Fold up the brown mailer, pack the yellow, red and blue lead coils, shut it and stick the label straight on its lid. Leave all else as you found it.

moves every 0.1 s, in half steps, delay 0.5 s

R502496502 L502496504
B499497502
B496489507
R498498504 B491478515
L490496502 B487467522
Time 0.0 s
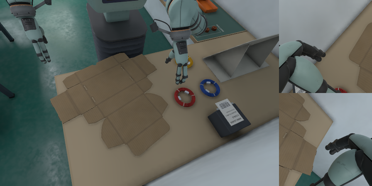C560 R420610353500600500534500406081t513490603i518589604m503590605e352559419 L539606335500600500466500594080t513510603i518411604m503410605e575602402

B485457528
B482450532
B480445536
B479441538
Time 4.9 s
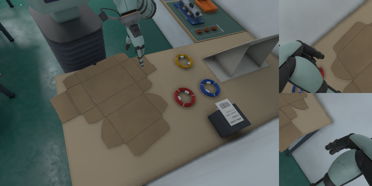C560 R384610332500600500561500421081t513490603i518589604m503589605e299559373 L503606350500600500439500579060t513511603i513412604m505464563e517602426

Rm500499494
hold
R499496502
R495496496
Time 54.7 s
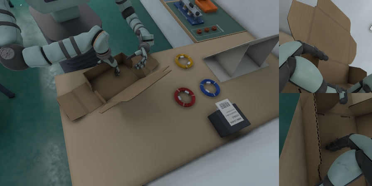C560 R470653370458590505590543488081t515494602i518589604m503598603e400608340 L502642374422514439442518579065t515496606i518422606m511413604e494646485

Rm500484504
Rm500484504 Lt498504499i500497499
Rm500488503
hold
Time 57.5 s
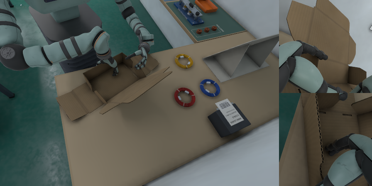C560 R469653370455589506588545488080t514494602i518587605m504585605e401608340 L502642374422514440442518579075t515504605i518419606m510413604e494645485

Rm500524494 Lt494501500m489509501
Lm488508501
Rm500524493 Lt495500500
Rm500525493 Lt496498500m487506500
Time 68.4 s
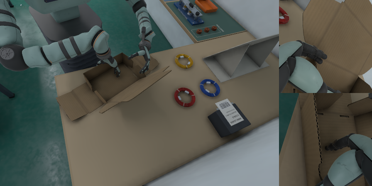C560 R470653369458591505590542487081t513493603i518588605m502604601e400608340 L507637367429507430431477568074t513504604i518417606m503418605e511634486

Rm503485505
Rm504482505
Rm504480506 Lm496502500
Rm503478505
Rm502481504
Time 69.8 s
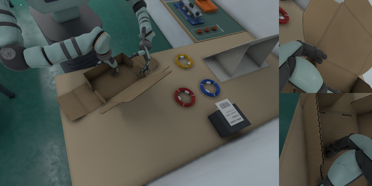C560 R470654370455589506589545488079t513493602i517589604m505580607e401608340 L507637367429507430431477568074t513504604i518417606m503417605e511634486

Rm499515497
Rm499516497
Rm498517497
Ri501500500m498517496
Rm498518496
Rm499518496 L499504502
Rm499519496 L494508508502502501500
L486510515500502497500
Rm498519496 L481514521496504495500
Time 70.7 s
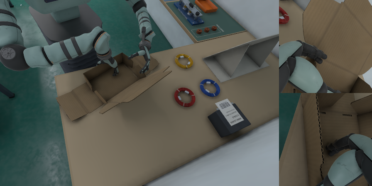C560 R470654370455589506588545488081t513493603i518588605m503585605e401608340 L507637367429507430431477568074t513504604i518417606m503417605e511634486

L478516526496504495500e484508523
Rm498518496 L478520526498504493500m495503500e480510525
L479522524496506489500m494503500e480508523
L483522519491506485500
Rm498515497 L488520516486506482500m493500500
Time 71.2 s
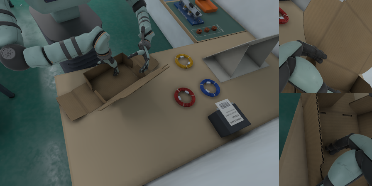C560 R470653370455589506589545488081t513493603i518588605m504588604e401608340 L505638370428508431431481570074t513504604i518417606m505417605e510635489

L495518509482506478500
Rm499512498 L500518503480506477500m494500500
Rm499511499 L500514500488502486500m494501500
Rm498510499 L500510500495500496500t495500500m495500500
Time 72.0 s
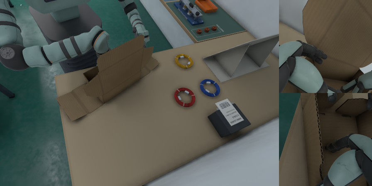C560 R470653370457590506589544488081t512493603i518588605m504594604e401608340 L499643377426514434435515575073t518503604i518417606m502418605e494644492

Rt500496501m498506500 Lt487502499m498501501
Rt500496501 Lt486503499
Rt501499500m498505500 Lt485502498m499502501
Rm498504500 L500510497t484501498m499502500
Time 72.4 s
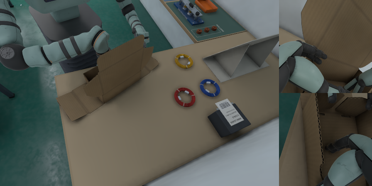C560 R470653370457590506589543488081t512494603i518588605m504594605e401608340 L499643377427514433436517575073t519503605i518417606m501417605e493644492

R494502498t500505502i500495501m500494501 Lt483501498
R492470501i500490501m500487501 Lt482502497m499502500
R488436499502498504500i500489500m500483500 L497512498500502500500t481502497m499502500
R485420491502494497500t500499499 Lt480500497
R474426475505486486500t500497499i500493499m500491499e458480473 L496514499t479500497
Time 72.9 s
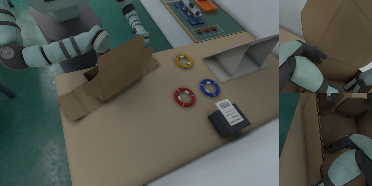C560 R470653370457590506589543488081t513488603i518588605m503593605e401608340 L499643377427514433435516575074t518503605i518417606m502417606e494644492

R462446448511474473500t500497499i500490500m500488500 Lt478500496
R452464425514466463500i500489500m500488500 L494516498t477501496
R449474415513464457500i500495500m500493500 Lt476502495m498502499
R448480414511464456500i500497500m500495500e383548511 L496514499498500499500
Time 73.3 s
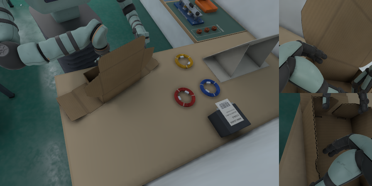C560 R468642369457590506590543491072t513493604i518576606m503579605e400600336 L499643377426514434436515575074t518504605i518417606m504417606e494644493

R445486414512466459500t500516503i499494499m500497499e397544522 Lt477503496
R443496413511466460500t500505501i500499500m500499500e414538527 Lt477504495
R442506415509468462500t500509501m500499500e434534527
R440516418508472466500t500508499i500502500e450528525 Lm497501501
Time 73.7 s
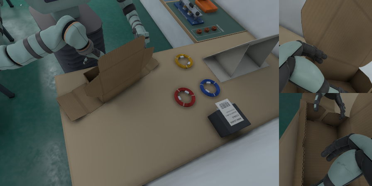C560 R459632355481598507597518515064t513490603i518565605m503567605e377606332 L499643377426514434436515575072t518502605i518417606m504417605e495644492

R440524421508474471500t500510499e470520520 Lt478504496
R440528421509476472500t500510499e485514513 Lt479505496
R442534425508478473500t500507500i500499500 L497516500t480504496
R449546432506480476500t501514499i500491499m500495499 Lt481504496m496502500
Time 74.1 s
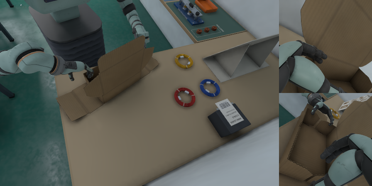C560 R447631336510599514590485540054t513498605i518563605m503565605e358615337 L499643377426514434435514575073t517503605i518417606m504418604e495644493

R461568452503488487500t500501500i500500501m500499500 Lt479504496
R477572474501496496500t500502500i500501500 Lt480505496
R490542490500498500500i500505500
Rm500502500
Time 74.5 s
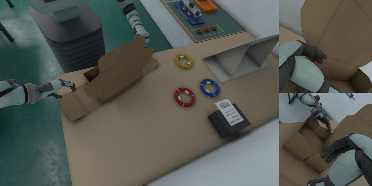C560 R434637319528593524575463554042t513509604i518564605m503564605e353618341 L499643377426514434435514575075t518505605i518417606m504417605e495644492

Ri500501500 Lt481505496m495501501
hold
hold
Lt483506496
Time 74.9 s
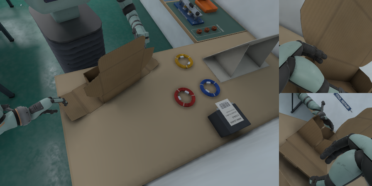C560 R428649312534590528569456558037t513514604i518563605m503563605e356620341 L499643377426515434436515575074t518504605i518417606m504418605e495644492

R504500501 Lm495502500
hold
Lt486506497m495502499
Lt484505497
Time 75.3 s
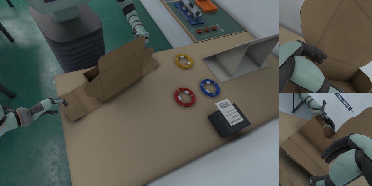C560 R428649312533590527569457558038t513514604i518564605m503564605e356620341 L499643376426515434436515575074t518504605i518417606m504417606e495644492

Lt485505497
Lt485505497
Lt486505497m494500500
R505510504
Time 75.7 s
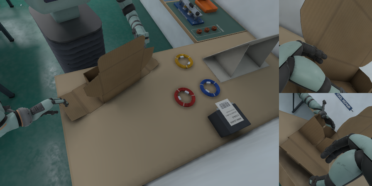C560 R429650312533590527569457558038t513514604i518564605m503564605e357620341 L499643376426515434436515575075t518505604i518417606m504418606e494644492

R508524506499500502500 Lt487506497
R508528506 Lm494500500
R508528506
R514518511499500502500 Lt487506497
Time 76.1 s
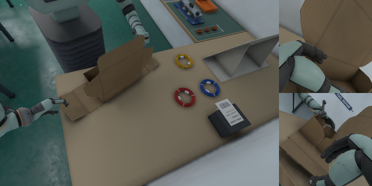C560 R429650312533590527569457558038t513514604i518564605m503564605e357620341 L499644376426515434436516575074t520504604i518417606m504418605e494644492

R519506517498500503500 Lt489506497
R524500521496500505500
R524496521495500506500 Lt489505497
R519478517494500508500
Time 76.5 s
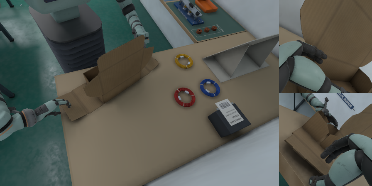C560 R430656313533591527569458558038t513514604i518564605m503564605e359623343 L499644377426515434436516575075t520505604i518417606m504417605e494644492

R515454514495500506500 Lt489503498
R518438516498500503500t500501500 Lt489502498
R524430521499500502500 Lt489501498
R534428528
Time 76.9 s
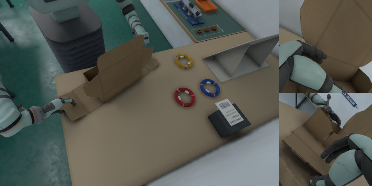C560 R435657317529592524571462559037t513514604i518564605m503564605e360624344 L499644377427515434436516575077t520507603i518417606m504417605e494644492

R540430536
R547438541
R551448545t500503500
R558460550
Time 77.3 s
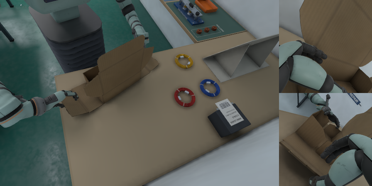C560 R439644321526594521572466560038t513514604i518564605m503564605e358620341 L499644377427515434436517575076t520506603i518417606m504417605e493644492

R560468554e543506500 Lm494502501
R560480554 Lt489503499m494503501
R556490548t500503500
R513488515
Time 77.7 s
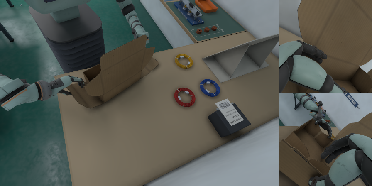C560 R448631329526594521572466560039t513513604i518564605m503564605e362617338 L499644377427515434436517575075t520505603i518417606m504416605e493644492

R460480469
R433488446502500497500 Lt489502499
R428502439505500494500 Lm494502499
R429512438508500493500 Lt489501499
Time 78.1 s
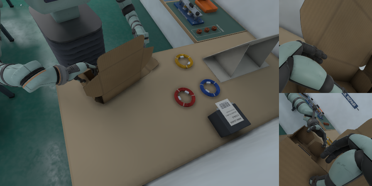C560 R461626341526594522572466560037t513515605i518564605m503564605e372618338 L499644377427515434436517575075t520505603i518417606m504417606e493644492

R432518437506500495500t500499500
R434526439505500494500 Lm494501500
R436536443506500492500
R440546446507500491500t500499500 Lm493500500
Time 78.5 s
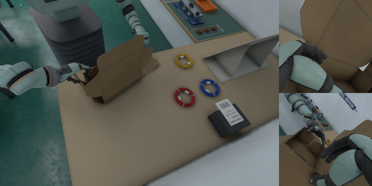C560 R449625331528593523571463560036t513516605i518564605m503564605e362616337 L499644377427515434436517575075t520505604i518417606m504418606e493644492

R447554451507500491500 Lt489502499
R466540469505500494500
Lt489501499
R500500500
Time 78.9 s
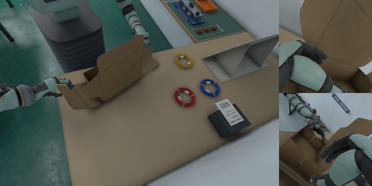C560 R434630318534590528569456557036t513515605i518564605m503564605e354615338 L499644377427515434436517575074t521504604i518417606m504418605e493644492

hold
R503500502
R505516504499500504500 Lt489503499
R507538508495500509500 Lt488503499
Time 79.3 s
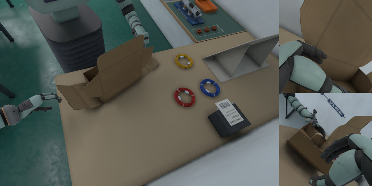C560 R427638311539587532566450555037t513515605i518564605m503564605e353617339 L499644377427515434436517575073t521503604i518417606m503418605e493644492

R507552508 Lt488503499
R505556506498500503500 Lm494501500
R508552509 Lt487502499
R513540510 Lt486502499
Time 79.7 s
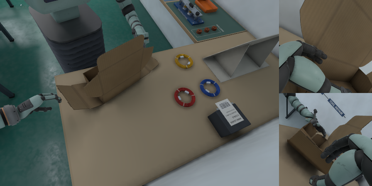C560 R427640311537587531567451556037t513515605i518564605m503564605e354617340 L499644377426515434436517575071t522501604i518417606m503418605e493644492

R519524517e515522514
R527508524 Lt485503499m495500499
R529486525 Lt485503499
R527464524
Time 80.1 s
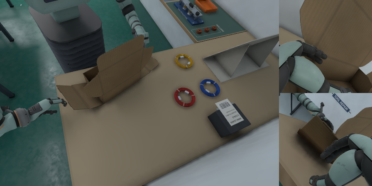C560 R428652313535589530569454557037t513515605i518564605m503564605e356621342 L499644377427515434436517575071t523501604i518417606m503418605e494644492

R527454524 Lt484502499
R530456526
R534460531 Lt484502499
R537464534 Lt486503500m495500501
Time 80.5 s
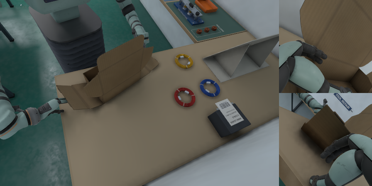C560 R433655317535589529569455557037t513515605i518564605m503564605e359625344 L499644377426515434436516575070t522501604i518417606m503418605e494644492

R538466532499500502500
R540466533496500505500 Lt485504499m495499501
R542470537495500506500m500500501
R545476540495500506500 Lt484503498
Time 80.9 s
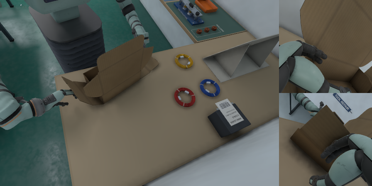C560 R439646323534589529569455557037t513515605i518564605m503564605e359624344 L499644377426515434436516575069t521499604i518417606m503418605e494644492

R547484541495500506500 Lt484504499m495501500
R547490541495498506500 Lt484505498
R540498536493500509500m500502500 Lt484505498m495502499
R534504528489500511500 Lt483504498
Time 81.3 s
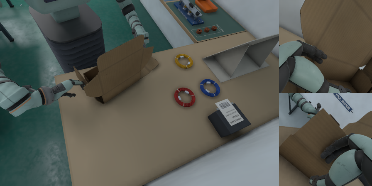C560 R448639331531591527570459558036t513515605i518564605m503563605e362624343 L499644377426515434436516575071t521501605i518417606m503416606e494644492

R526514522482500507500i500504501
R516524515476500499500i500505501m500504501
R508528509469502494500i500505501e494530524 Lt483504498
R505528504466502492500m500501500 Lt482504498
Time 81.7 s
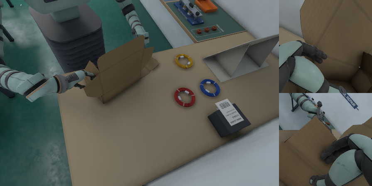C560 R456637338527594523572465560034t513515605i518561605m503562605e367623342 L499644377427515434436516575072t521502605i518417606m503416606e494644492

R503528502465504493500i500503500m500499499 Lt482504497
R503530502462506496500 Lt481504497
R502532501462506496500i501499500m500499500
R501532498465506493500 Lt482505497
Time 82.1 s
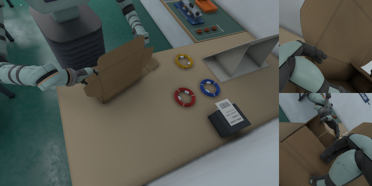C560 R461641342525597505573477564038t512515605i518564605m503565606e370626344 L499643377426515434436516575073t520503605i518417606m503417605e494644492

R501534498465508493500i501497500
R502532501468510496500 Lm495501501
R502520501480506497500i500496500e493524532 Lt483505497
R500508500 Lm495502501
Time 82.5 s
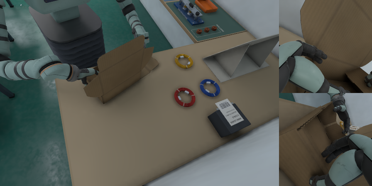C560 R461648341530593478575492566039t512514605i518568605m503565605e367631350 L499643377426514434436516575073t520503605i518417606m503417605e494644492

Ri499496500 Lt484505497
Lm495502500
Lt485505498
Rm500498500
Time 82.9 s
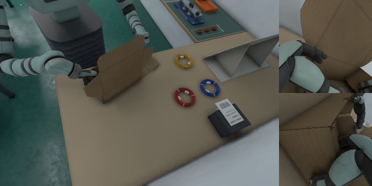C560 R462653341532584457578502562038t512514605i518566606m503564605e364638357 L499643377426515434436515575073t520503605i518417606m503417605e494644492

R501502496497496500500i500499500m500495500
R502502491495490504500m500495500 Lt486504498
R501502488499490502500m500495500 Lt484504498
R497500490504496495500t501504499i500496499m500499499 Lt484504497m495502499
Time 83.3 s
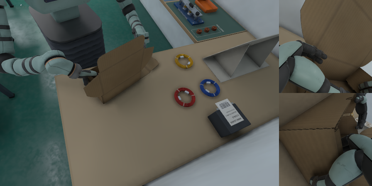C560 R461653341532584457578502562038t512514605i518565606m503564605e364638357 L499643377426515434436516575073t520503604i518417606m503417606e494644492

R496498492506500492500t501507499i500494499m500498499
R495498494507500491500t501508499i500494499m500497499
R494500495510500490500t500507499i500494499 Lt482505497
R494498495511500489500t500506499i500493499m500496499
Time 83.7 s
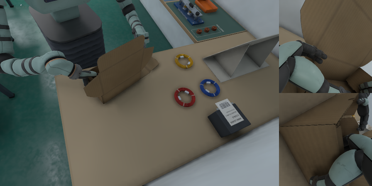C560 R462654340533584458574504567036t512514605i518565606m503560606e364636355 L499643377426515434436516575074t521504605i518417606m503417606e494644492

R495498494509500489500t500506499i500493499m500496499 Lt482505498
R495500494507500491500t500506499i500493499m500495499 Lt483504498
Rt500506499i500493499m500495499
Rt500507498i500493498m500495499 Lt485503498m495500501
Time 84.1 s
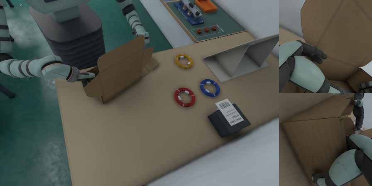C560 R461654339539584463574495567026t513522604i518561605m503559605e362637357 L499643377426515434436516575072t520503604i518417606m503418605e494644492

Rt501508498i499493498m500495499
Rt501508498i499493498m500495499
Rt501509498i500494499m500495499
Rt501510497i500494499m500495499
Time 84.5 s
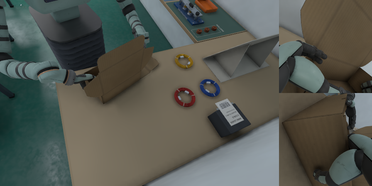C560 R460654338545583467573487566016t513528603i518556605m503556605e359638358 L499643377426515434436516575073t520503605i518417606m503418605e494644492

Rt501512496i500494499m500495499
Rt501513495i500493498m500495498
Rt502515494i500493498m500495498
Rt502516493m500494498
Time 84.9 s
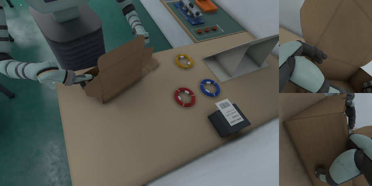C560 R460654338545583467574487566009t513530602i517551603m503552604e359638358 L499643377426515434436516575072t520502604i518417606m503417606e494644492

Rt502517493i499492497
Rt502519492i499491497m501493498
Rt502520491i499490496m501492497
Rt503521491i500489496
Rt503523489i500488495m500491496 Lm495502500
Lm495502499
hold
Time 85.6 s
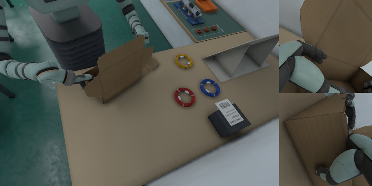C560 R460654338545583467574487566004t513532603i518548604m504549605e359638358 L499643377426515434436516575072t520502604i518417606m503417606e494644492

R503508502496500505500
R505524504490500513500t502519492i498491497m501492497
R505532504488500516500t502517493i498492497m501493497 Lt484505497
R504536501490500513500t503515495m501494498 L500514500t484505497
R504536501494500508500t504514495
R504534498i500493497 Lt486506498m496502501
Rt505515495i500494498 Lt487506498
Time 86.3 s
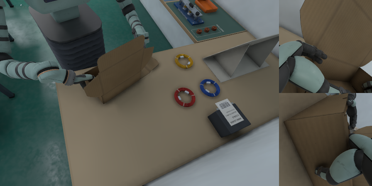C560 R460655338542583464574492567004t511532603i519547604m503548604e360637358 L499643377426515434436516575072t520502605i518417606m503417605e494644492

Ri500495498m500497499
R502530494 Lt485506497
Lt485507497m497503500
R502530494497498498500t505515495i499496498 L498514496t485508497
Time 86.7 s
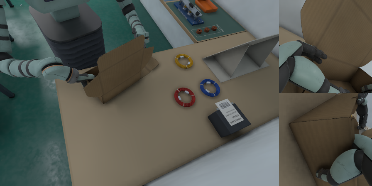C560 R460656339535585460575500566004t509529603i517545603m504546604e362637357 L499643377426514434436516575071t520501604i518417606m503417605e494644492

L493512492t484513496i500494499m496496501
L489506489t484514496i500493499m496494501
Rm500498499 L489494489t484513496m496493501
L493482492500500500500t484510496m497496500
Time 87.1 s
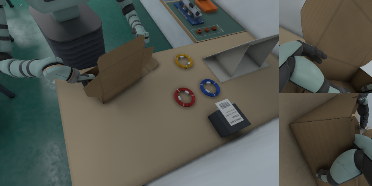C560 R460656339535585461575500566005t509528604i518545603m504546604e362637356 L499643377426514434436516575071t520500604i518417606m503416605e494644492

L507474501507498501500t487507496m500497499
L520470510517498501500t493503498m503500499
L534478521523496500500t503499501m504501499
L545492527523496500500t507496503
